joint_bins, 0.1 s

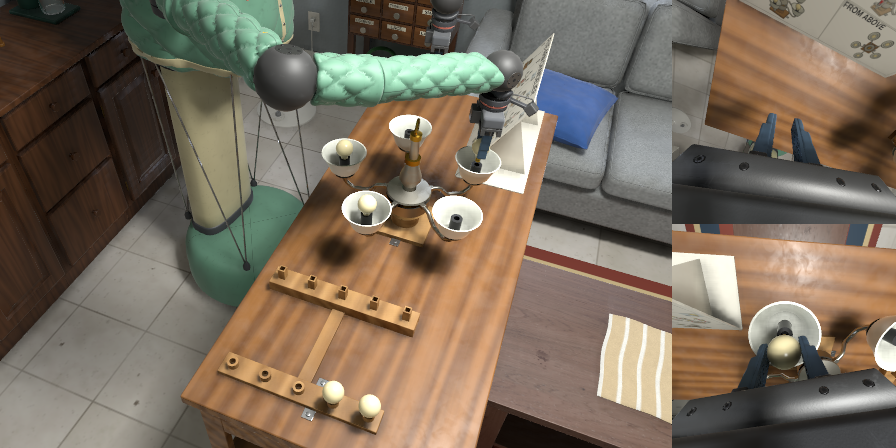R joints 96 29 -104 90 -85 80 33, 851 -80 213, -2 -3 -100, 43 -90 2, 41. L joints 94 59 -105 129 -96 80 -89, 592 236 192, 0 0 -100, 34 -94 0, 23. Torso joints 733. Camera 1131 -1228 1101, -36 60 -72, 85 52 1

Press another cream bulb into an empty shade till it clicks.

128 128 128 128 128 128 128 72 128 128 128 128 128 128 128 52 128
